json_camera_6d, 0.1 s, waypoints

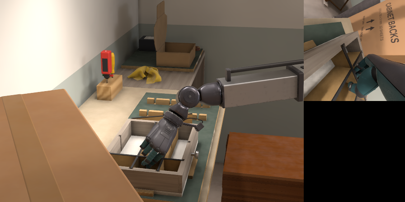R -9 186 1403, -53 68 50, -23 45 -86, 20, tips 13 30 122, 21 65 123, 4 65 123, -9 31 79, -18 32 71. Base. Camera 745, -1 -94 -35
{"arm": {"position": [-0.009, 0.186, 1.403], "rotation": [0.816, 0.572, 0.084, -0.227, 0.452, -0.863], "gripper": 0.020, "thumb": [0.013, 0.030, 0.122], "index": [0.021, 0.065, 0.123], "middle": [0.004, 0.065, 0.123], "ring": [-0.009, 0.031, 0.079], "little": [-0.018, 0.032, 0.071]}, "base": [0.000, 0.000, 0.000]}

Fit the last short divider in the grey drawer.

{"arm": {"position": [-0.009, 0.186, 1.403], "rotation": [0.822, 0.562, 0.089, -0.218, 0.455, -0.863], "gripper": 0.021, "thumb": [0.013, 0.029, 0.122], "index": [0.021, 0.068, 0.123], "middle": [0.004, 0.065, 0.123], "ring": [-0.009, 0.031, 0.078], "little": [-0.018, 0.032, 0.071]}, "base": [-0.001, 0.000, 0.000]}
